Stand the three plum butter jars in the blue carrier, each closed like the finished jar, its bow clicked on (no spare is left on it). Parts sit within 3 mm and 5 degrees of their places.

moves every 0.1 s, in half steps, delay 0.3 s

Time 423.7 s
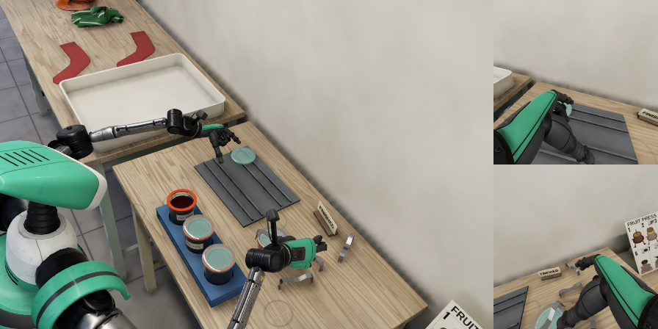C543 R546747444502564576600500498096t515488623i524605624m507607625r490540566l479539560e484740334 L498760548561573469455500411072t515513623i515395624m506456574r490460566l478461559e374745531

L519568564501468498500
L515556547501474498500
L509534530503484499500
L505520515502490501500
L502508505
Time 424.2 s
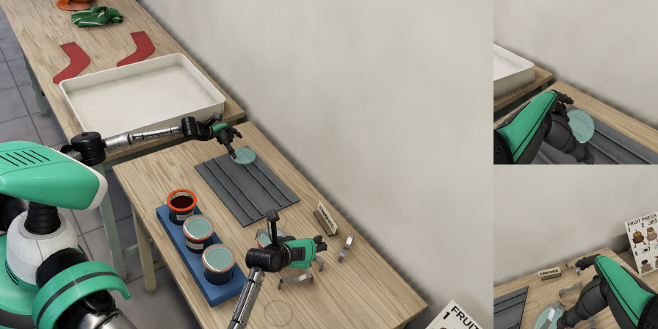C543 R546747444502564576600500498096t515488623i524605624m507607625r490540566l479539560e484740334 L503775569567573487482499402072t515513623i515395624m506456574r490460566l478461559e385748527

hold
L500500500
hold
hold
hold
hold
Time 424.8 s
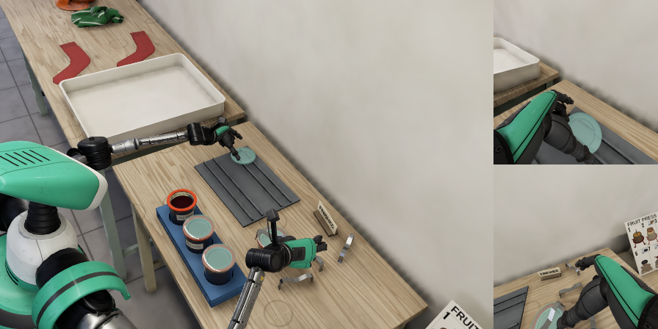C543 R546747444502564576600500498096t515488623i524605624m507607625r490540566l479539560e484740334 L505782576568573496493500400072t515513623i515395624m506456574r490460566l478461559e390749524

L507510499
L514524497
L517534496
L515536495
L507530499
L503520499499500497500
hold
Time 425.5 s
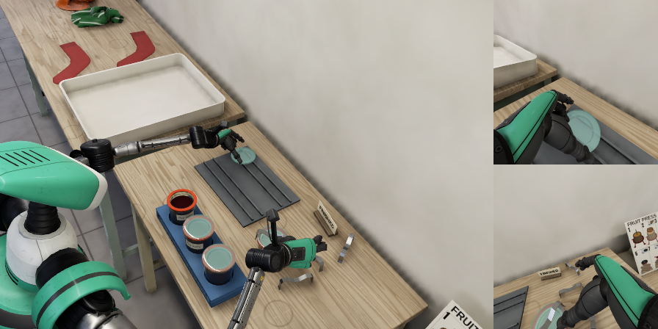C543 R546747444502564576600500498096t515488623i524605624m507607625r490540566l479539560e484740334 L507785575568573495493500400072t515513623i515395624m506456574r490460566l478461559e393750522

L498504499500500500500
Lt500497501i500508502
Lt500492502i500510502
Lt500497501i500506502
Lt500494502i500507502m500500499r500500499l501500499
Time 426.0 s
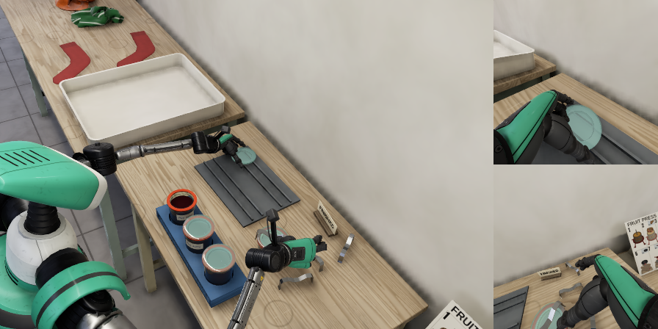C543 R546747444502564576600500498096t515488623i524605624m507607625r490540566l479539560e484740334 L508791575568573495493500400072t515513623i515395624m506456574r490460566l478461559e394752520

L500498500t500490502i500513502m500500497r500500497l501500497
Lt500486503i500516502
Lm500500497r500500497
Lt500484503i501514501m500500497r500500497l501499497
Lm500500497
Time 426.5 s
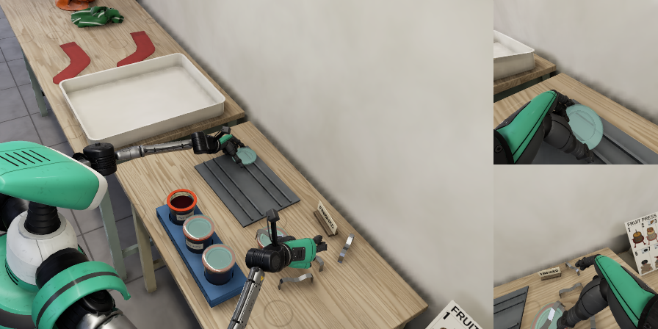C543 R546747444502564576600500498096t515488623i524605624m507607625r490540566l479539560e484740334 L509791575568573495493500400064t515509624i515403626m506456573r490460565l479461558e394752520

Lm500500497r500500497
Lt500485503m500500497r500500497l500500498
hold
L500496500t500486503m500500497r500499498l500499498
L499484497
L497470492500502500500m500500497r499499499l500499499
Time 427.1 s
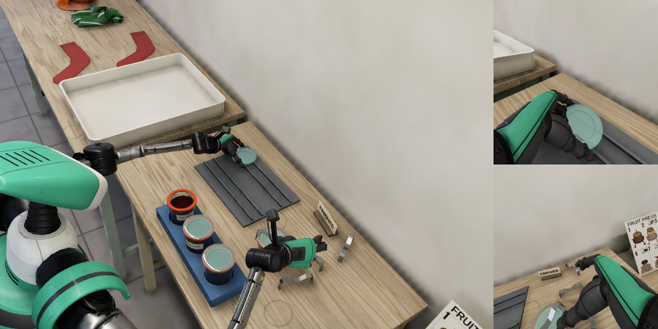C543 R546747444502564576600500498096t515488623i524605624m507607625r490540566l479539560e484740334 L509791575568573495493500400062t515507624i515404626m506456567r491460559l479460553e394752520

L484458476500510500500e461490525
L468458457500516500500m500499498r499499499l499499499e438494535
L455458436500524500500e419500538
L448462420500530500500e412500535
L444464414500532500500t502486503r500498499e414496530
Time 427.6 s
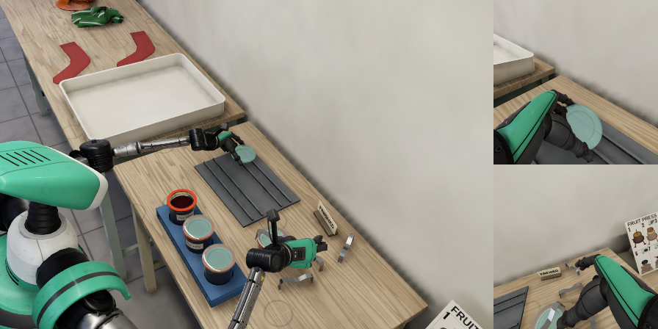C543 R546747444502564577600500498096t515488623i524605624m507607625r490540566l479539560e484740334 L507785571568573492489500401063t514508624i515404626m506456563r490459557l479459552e391751523

L444462414497532501500e421492524
L444462414497532501500e428488518
L445464413500534500500e431486515
L447460413500534500500e437482511
L444462414497532501500e440480508
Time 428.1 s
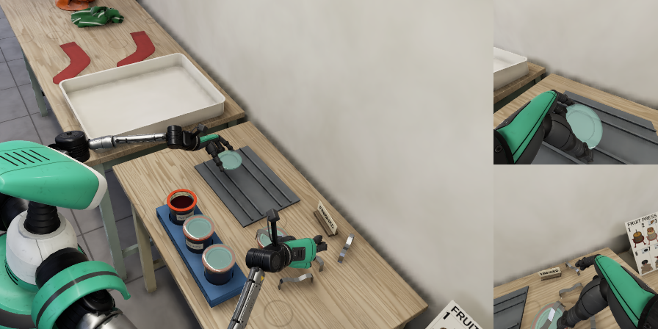C543 R546747444502564576600500498096t515488623i524605624m507607625r490540566l479539560e483740334 L493775551564573476465500406063t515508624i515404626m506455562r490457556l478458551e370750531

L446460415497532501500
L446462415500534500500
L447464413500534500500
L445466413498532499500
L445476413497532501500
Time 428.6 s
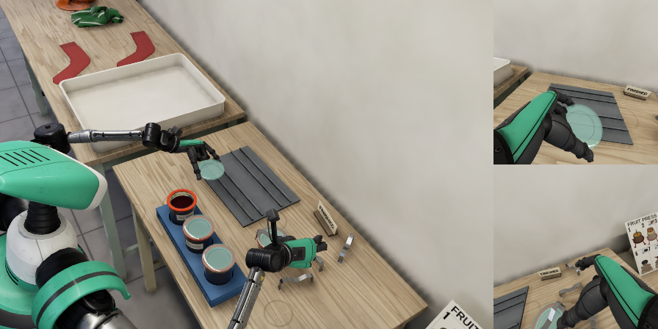C543 R546747444502564577600500498096t515488623i524605624m507607625r490540566l479539560e484740334 L480766531556573461442500418063t515508624i515404626m506455562r490457556l478458551e354746534

L447488413499532502500
L453498424500530500500
L462506439498524499500
L475506461498516499500
L488504478
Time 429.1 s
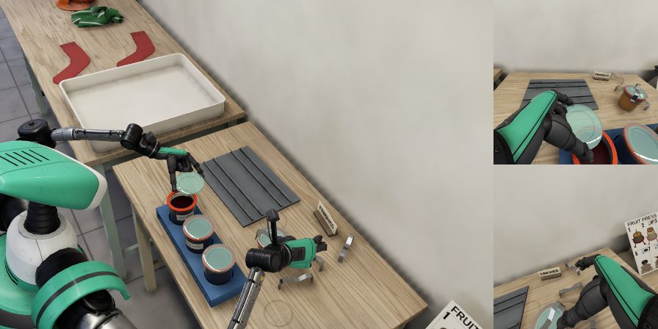C543 R546747444502564577600500498096t515488623i524605624m507607625r490540566l479539560e484740334 L465760506541573446420500440063t515508624i515404626m506455562r490457556l478458551e343742533

L495500491500504500500
L497500497
hold
hold
hold
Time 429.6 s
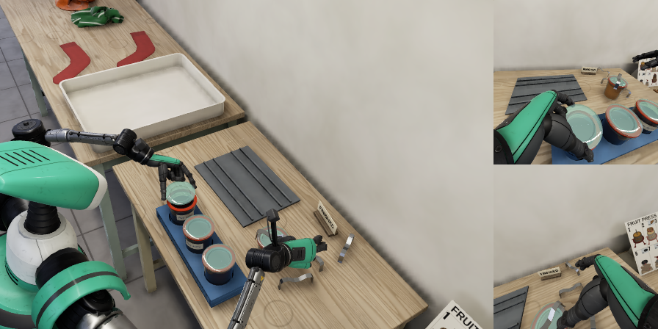C543 R546747444502564576600500498096t515488623i524605624m507607625r490540566l479539560e484740334 L460761498536573442415500448063t515508624i515404626m506455562r490457556l478458551e339742533

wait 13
L506508496501500503500
L510518491502500505500e518502503
L510524491503500503500
L507522494503500503500
L502520496
L500514500
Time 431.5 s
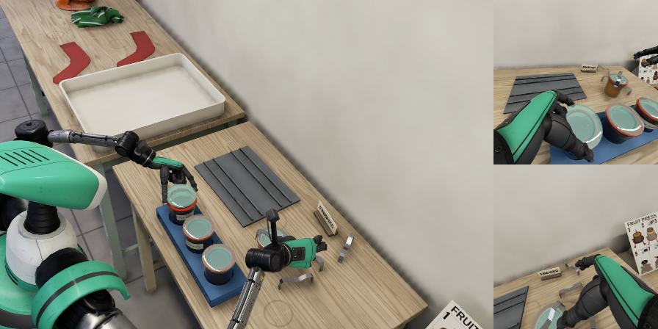C543 R546747444502564576600500498096t515488623i524605624m507607625r490540566l479539560e483740334 L461764497534574442414499448063t515508624i515404626m506455562r490457556l478458551e341743533

L499508497
L497502497
L495502496
L495502496
hold
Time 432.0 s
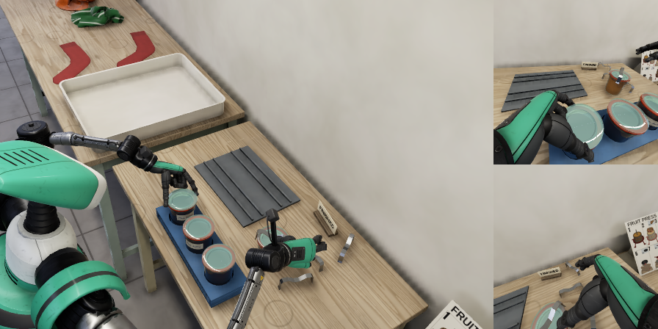C543 R546747444502564576600500498096t515488623i524605624m507607625r490540566l479539560e483740334 L461767497533575443414499448063t516508624i515404626m506455562r490457556l478458551e342744533

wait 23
L499502497t500491502i500512502
Lt500497501i500504501
Lt500501500i500499500
Lt500501500i500499500
L501502498t500502499i500499500
Lt500502499i500499500
Lt500502499i500495499m500501502r500501501l500501501
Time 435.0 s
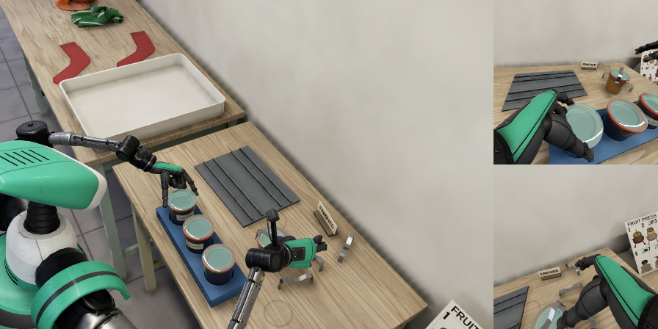C543 R546747444502564576600500498096t515488623i524605624m507607625r490540566l479539560e483740334 L461767496533575443414499448064t515508624i515401625m506455562r490457556l478458551e341744533

Lt500502499m500501506r500500504
Lt500502500i500496499m500500507r500501506l501502505
Lm500500506r500503506l501501504
Lm500500506r500502505l501501506
Lr500502504
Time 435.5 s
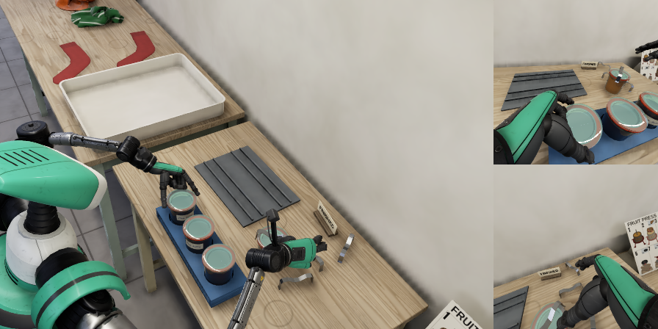C543 R546747444502564576600500498096t515488623i524605624m507607625r490540566l479539560e483740334 L461768496533575443414498448069t516510623i515396624m506456565r490457557l477459551e341744533

Lr500500502l501501504
Lm500500502r500500502l500500502
hold
hold
Ll501500500
hold
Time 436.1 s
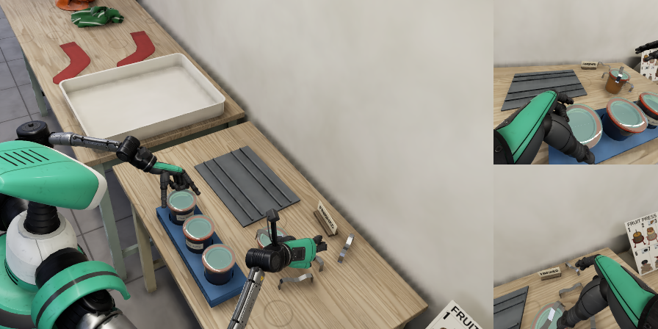C543 R546747444502564576600500498096t515488623i524605624m507607625r490540566l479539560e483740334 L461768496533575443414498448071t516512623i515394624m506456574r490460566l478461559e341744533

hold
hold
hold
Lt499501500
hold
Lr500500501
hold
hold
hold
hold
hold
hold
hold
Lr500500499
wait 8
Lr500499500
hold
hold
Lr500500501
hold
hold
hold
hold
hold
hold
Lr500501500
hold
hold
hold
hold
Lr500500499
hold
hold
Lr500499500
hold
hold
hold
hold
hold
hold
Lr499500500
hold
hold
hold
hold
Lr500500501
hold
Lr501500501
hold
hold
hold
hold
Lr500500499
hold
hold
hold
hold
hold
Lr499500500
hold
hold
hold
Lr500500501
hold
hold
hold
hold
hold
hold
hold
Lr501500500
hold
hold
hold
hold
Lr499500499
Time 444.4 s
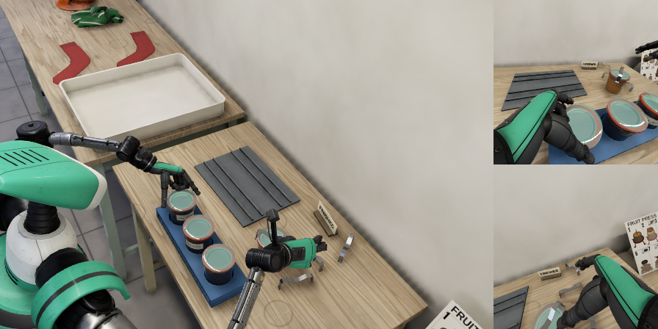C543 R546747444502564576600500498096t515488623i524605624m507607625r490540566l479539560e483740334 L461768496533575443414498448072t515513623i515394624m506456574r490460566l479461559e341744533

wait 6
Lr500499500
hold
hold
L502498496r500500501
L502496494t500495502i500502501
Lt500493502i500508502
Lt500494501i500509501
Lt500495500i500505501
Lt500497501i500503501
Lt500492502i500508502m500500498r500500498l500500499
Lt500486503i500515503m500500497r500500497l500500497
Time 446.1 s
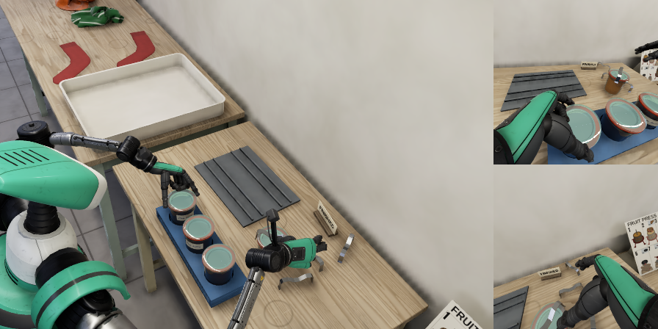C543 R546747444502564576600500498096t515488623i524605624m507607625r490540566l479539560e483740334 L461767496533575443414498448064t515508624i515400625m506456574r490459566l479461559e342744533

Lt500484503i500516503m500500497
Lm500500497r500500497
L499502497t501485502m500500497r500500497l501499498
L497502497i501515502m500500497l501499498
L496502498m500500497r500500497l501499498
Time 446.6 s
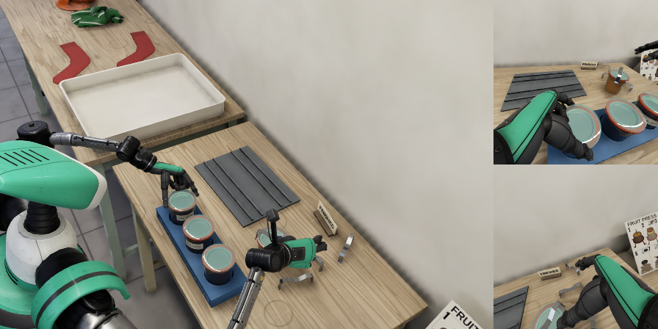C543 R546747444502564576600500498096t515488623i524605624m507607625r490540566l479539560e483740334 L461767496533575443414498448062t515506625i515402626m506456572r490460564l479461558e342744533

L494502498t500486502m500500497l500500498
hold
L496500498i500516502m500500497r500499497l500500498
hold
hold
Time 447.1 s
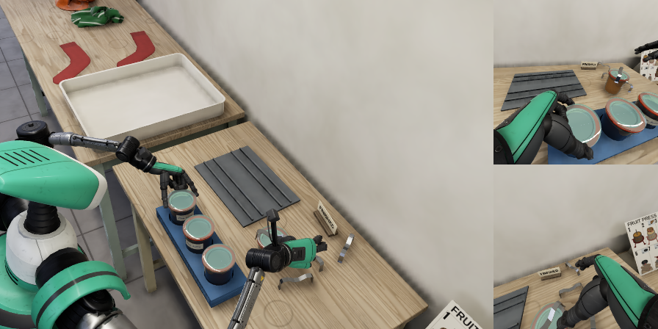C543 R546747444502564576600500498096t515488623i524605624m507607625r490540566l479539560e483740334 L461767496533575443414498448061t515505625i516401626m506456568r490460560l479460555e341744533

Lm500499498r500499498l500499499
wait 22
L497500501
hold
L497500503t500490502i499512502r500499499
Lt500497501i500504501r500499500
Lt500501500i500499500r500501500
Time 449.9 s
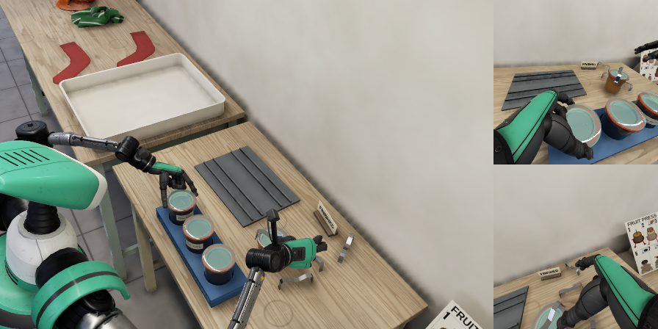C543 R546747444502564576600500498096t515488623i524605624m507607625r490540566l479539560e483740334 L460767496533575443414498448062t515505625i516401625m506455563r490458556l478459551e341743533

Li500499500r500501500
Lt500501500i500499500
Lt500502500i500499500
Lt500504499i500496499m500501502r500500501l500501501
Lt499504499i499496499m500501505r500501504l500501504
Lt499504499m500502507l500501503
Lm500501507r500501507
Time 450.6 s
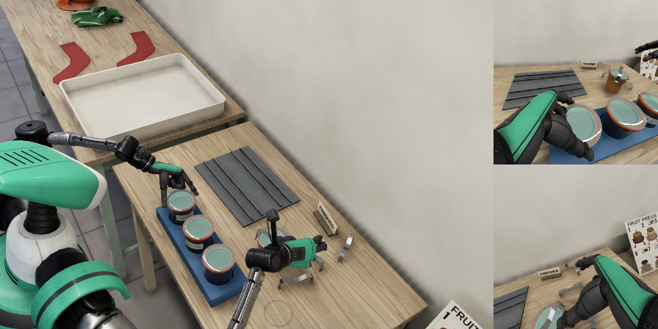C543 R546747444502564576600500498096t515488623i524605624m507607625r490540566l479539560e483740334 L460767496533575443414498448066t516507625i516398625m506455563r490458556l478459552e340743533

Lm500500506l501502503
Li500501500
Li500501500r500500502l501501503
Lm500500501r500500502
Lm500500501
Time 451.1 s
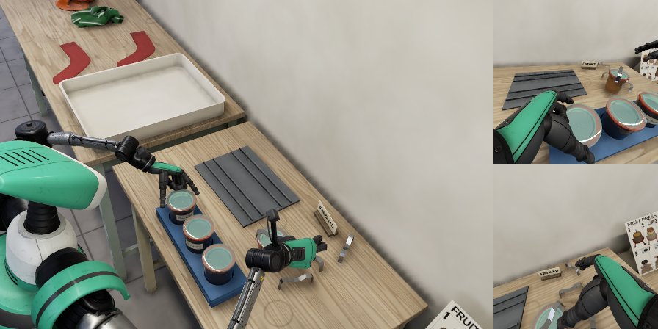C543 R546747444502564576600500498096t515488623i524605624m507607625r490540566l479539560e483740334 L460767496533575443414498448071t515512623i515394623m506457572r491460563l478460555e340743533

Ll500500501
hold
Ll500500501
Ll500499501
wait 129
Ri499500500m499490500
Ri496500500m498465493
Ri493500499m499445471
Ri493500499m500450457
Rm504472461
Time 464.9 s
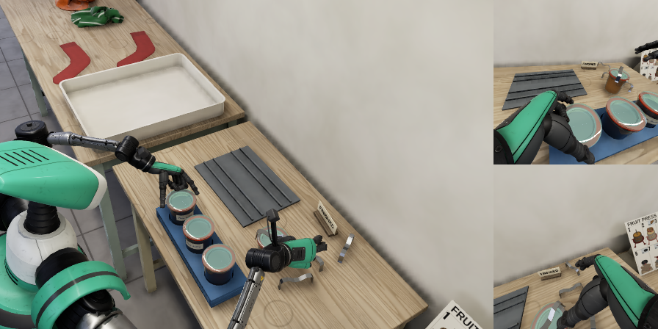C543 R546747444502564576600500498096t515488623i524605624m507606625r490540566l479539560e483740334 L460767496533575443414498448071t515512623i515395623m506456574r491460566l479461560e340743533

Rm502492479
Rm500499490
Rm500500495
hold
hold
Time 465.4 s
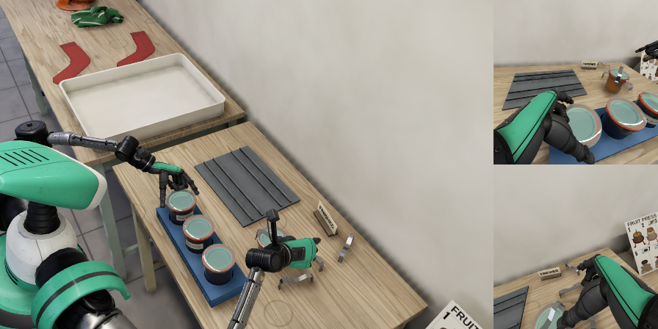C543 R546747444502564576600500498070t515488623i515602625m506544580r490540566l479539560e483740334 L460767496533575443414498448071t515512623i515395623m506456574r491460566l479461560e340743533

Rm500500499
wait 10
R502500501t500503501i499500500 L500496500
R509506504498504499500t500511501i500495500 L499484502500498500500
R520516508496508500500t500515501i500489500 L499470508499494497500
R536532517490514502500t500514498i500489498 L496462524497484497500
R553544524485520505500t500511494i500489491 L494462541498476495500
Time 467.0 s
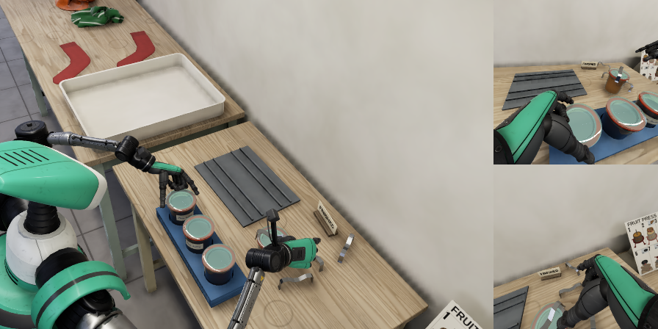C543 R546747444502564576600500498070t515488623i515601625m506544574r490540566l479539560e484740334 L460767496533575443414498448071t515512623i515395623m506456574r491460566l479461560e340743533

R565552531481526505500t500511486i501488483 L492466555496468494500
R571558533479528504500t500510485i501489485 L491470559494464493500
R571560533480530502500t501510488i501490491 L490470561495462491500
R571558532481530503500t501512494i501490497 L490470561495462491500
R571556532481530503500t501510498i501494499 L491470559495462491500
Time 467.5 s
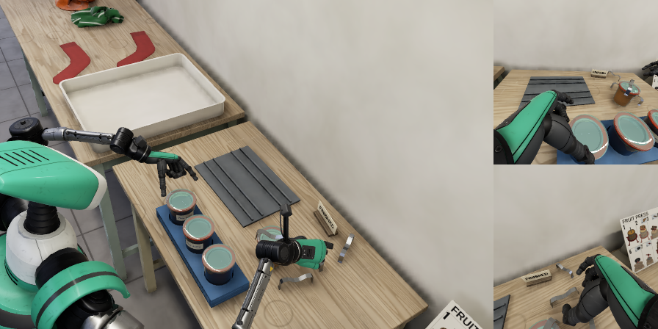C543 R558756448510572569599502484039t516509618i515583617m506544574r490540566l479539560e489747347 L459758504545573448424500435071t515512623i515395623m506456574r491460566l479461560e337740532

R570554531481528503500t501504500i501495500e513494605 L493472558495464491500
R556546527484522502500i500497500 L495476550496468494500
R542532519488518502500t500499500 L494480541498474495500
R526520511491512501500t500501499 L496484526497484497500
R516510504t499500499i500498500 L497492514499490497500e500492500
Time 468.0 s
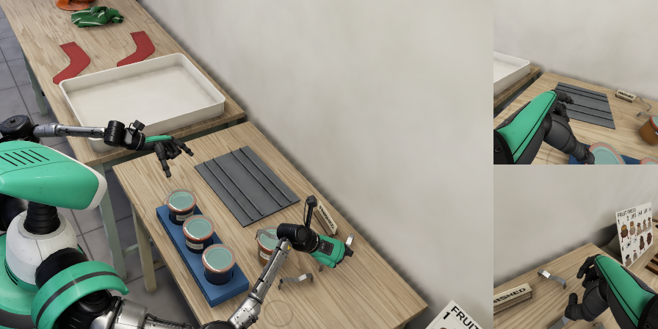C543 R577772456521583551591502459018t517524607i517570608m506544574r490540566l479539560e494751373 L458751520565566463450501413071t515512623i515395623m506456574r491460566l479461560e331738531

R506504500498504499500t500504498i501495498m500500498r500500498l500500499
R503500499t500501500i500499500m500499500r499500500l501500500 L500498500
Rt501502500i500502500
Rt500501501m500500501r500500501l500500501
hold
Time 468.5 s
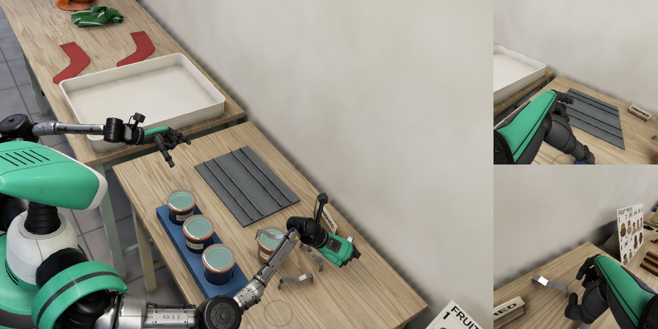C543 R584777459524587544587500451016t517524606i517567608m506544574r490540566l479539560e494749385 L457747527572564472463500407071t515512623i515395623m506456574r491460566l479461560e331737531

hold
R500500500
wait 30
R504506506
R509514515
R515522526
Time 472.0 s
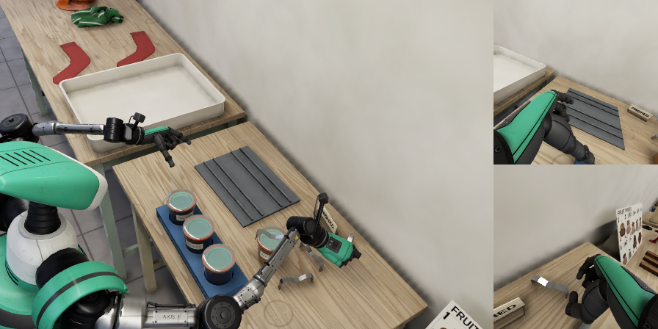C543 R584778459525587543587500451014t517527606i517568607m506544574r490540566l478539560e494749386 L458747527572564472463501407071t515512623i515395623m506456574r491460566l479461560e331737531

R519526532
R515528526
R509528515
R504520506
R501514503
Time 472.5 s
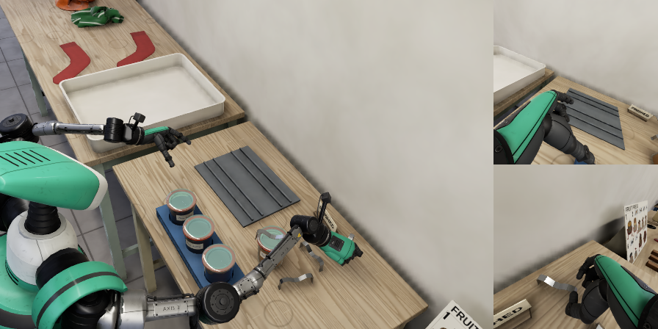C543 R587782463525587544587500451014t517527606i517568607m506544574r490540566l478539560e493748394 L458747527572564472463501407071t515512623i515395623m506456574r491460566l479461560e331737531

hold
hold
hold
Rt500505500i500495500
hold
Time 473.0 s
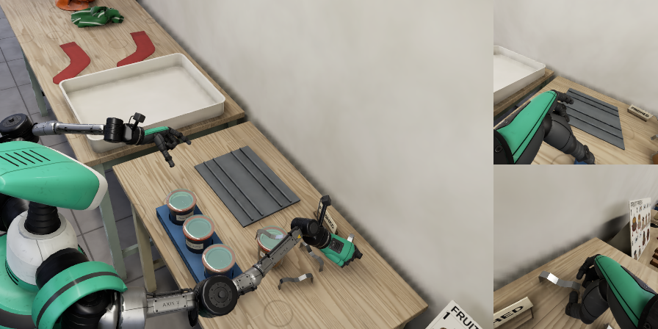C543 R588787466525587543587500450014t517527606i517568607m506544574r490540566l478539560e492748398 L458747527572564472463501407071t515512623i515395623m506456574r491460566l479461560e331737531

hold
Ri500495500
hold
Rt500501500i500495500
Rt501502500i501495500
Rt501503500i501495500
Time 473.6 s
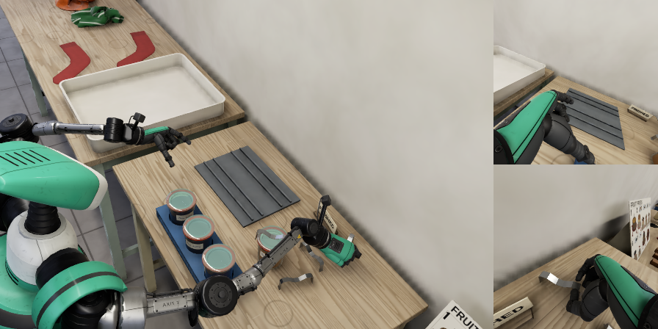C543 R588787465525587543587500450006t517532606i518563608m506544574r490540566l478539560e492748398 L458747527572564472463501407071t515512623i515395623m506456574r491460566l479461560e331737531

Rt500503500i500495500
Rt500503498i500497498m500500499r500500499l501500499
Rt500507495i501493495m500500497r500500497l501500497
Rt501511493i502490493
R500500500m500500497r500500497l501500497
